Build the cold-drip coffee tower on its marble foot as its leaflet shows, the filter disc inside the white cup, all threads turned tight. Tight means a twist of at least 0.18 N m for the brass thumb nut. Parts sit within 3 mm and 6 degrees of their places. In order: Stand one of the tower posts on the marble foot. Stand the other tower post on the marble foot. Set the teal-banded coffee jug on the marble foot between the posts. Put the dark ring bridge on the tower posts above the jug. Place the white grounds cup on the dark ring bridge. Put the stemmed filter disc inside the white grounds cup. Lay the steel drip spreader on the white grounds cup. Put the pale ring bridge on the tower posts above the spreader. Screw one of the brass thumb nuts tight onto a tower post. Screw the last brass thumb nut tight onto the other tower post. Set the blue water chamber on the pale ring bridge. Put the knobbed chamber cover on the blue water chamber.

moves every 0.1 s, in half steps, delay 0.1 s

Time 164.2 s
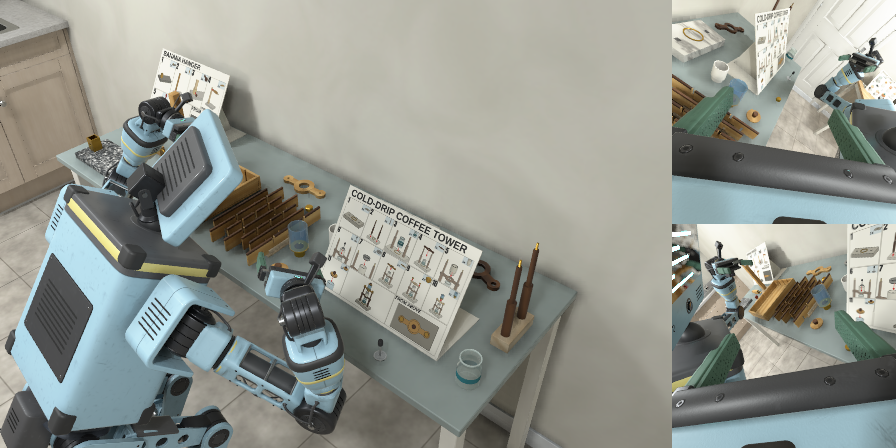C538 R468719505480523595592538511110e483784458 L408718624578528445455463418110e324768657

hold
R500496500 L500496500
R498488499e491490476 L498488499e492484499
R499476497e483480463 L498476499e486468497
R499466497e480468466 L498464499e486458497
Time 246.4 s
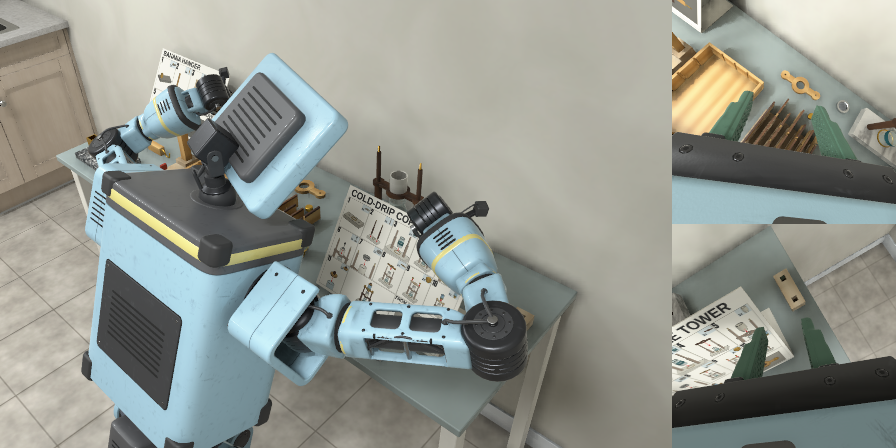C538 R569722503551581528549500413040e556681412 L429710651520571567595501470068e349704600

R467538508497490507500
R451556510492486512500
R439566511489486514500
R432572512487484518500
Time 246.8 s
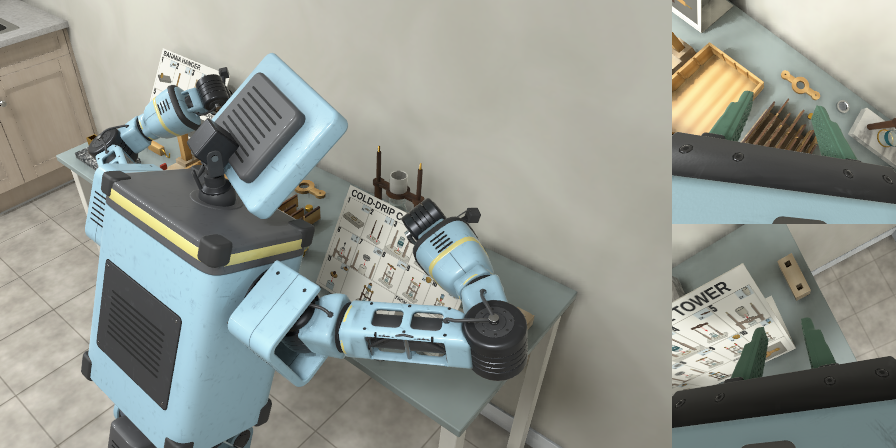C538 R561731504543586528555500417040e557683416 L429710651520571567595501470068e349704600

R430574513487484518500e512504539
R429574508486484520500e510504543
R426572506483486521500
R423570503481486522500
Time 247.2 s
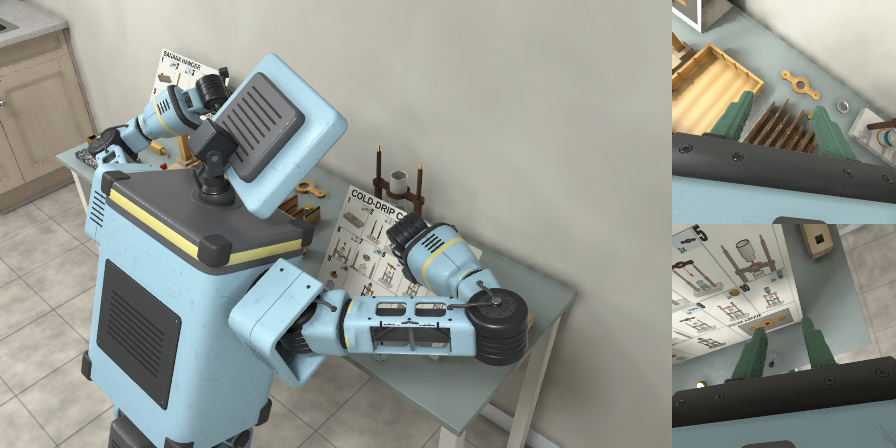C538 R546747507527593523565500424040e560685426 L429710651520571567595501470068e349704600

R421566497481488522500
R423562494478490523500
R427560491478492523500e504518562
R439560493481494520500e502522552
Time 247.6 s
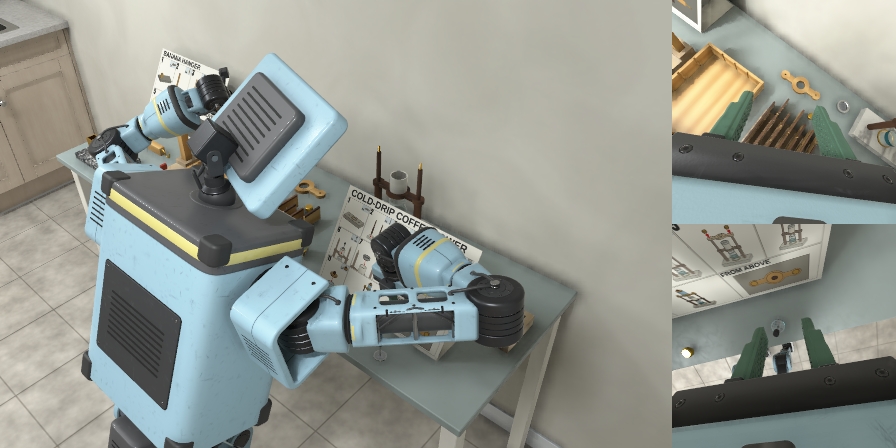C538 R529762506510599509571499430040e562689439 L429710651520571567595501470068e349704600

R456556494487496514500e501526540
R475546497492498507500e501522525
R490532497
R498516499
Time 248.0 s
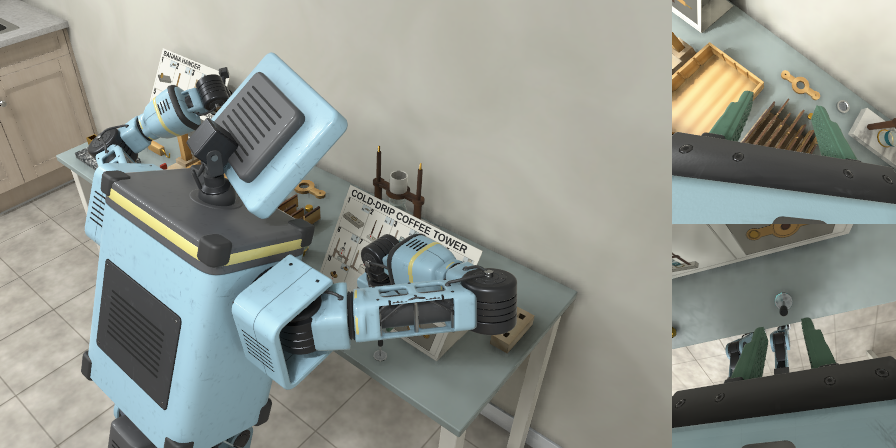C538 R520773505501600500573499432040e562694446 L429710651520571567595501470068e349704600

hold
hold
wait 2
R501524498
R503548499499500502500
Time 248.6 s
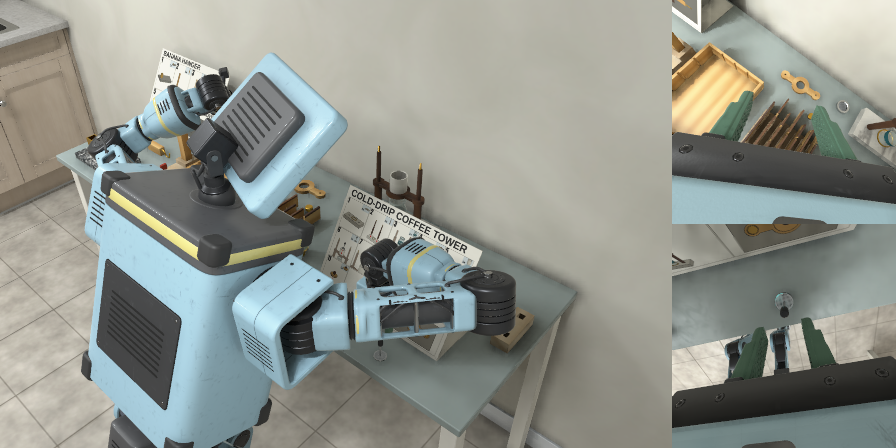C538 R520774505502600501573499432040e562695446 L429710651520571567595501470068e349704600

R503560499
R500556500
R498542499e499516511
R500524500
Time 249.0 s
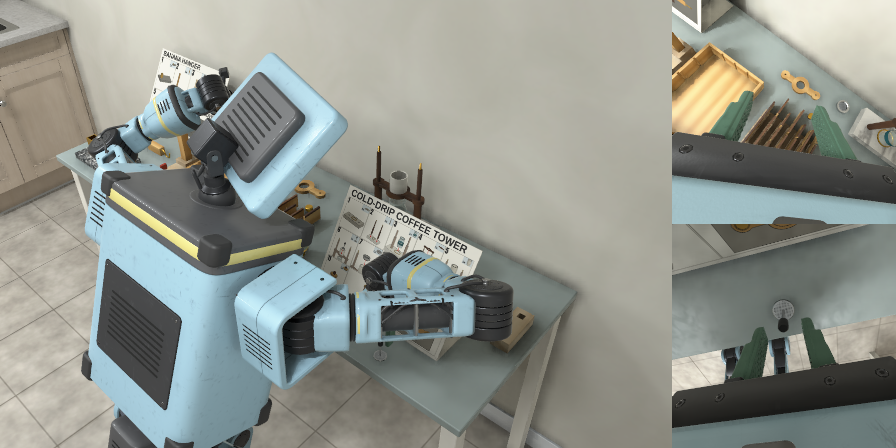C538 R520787505501600500573499432040e561702448 L429710651520571567595501470068e349704600

R500510500
hold
R500500500
hold
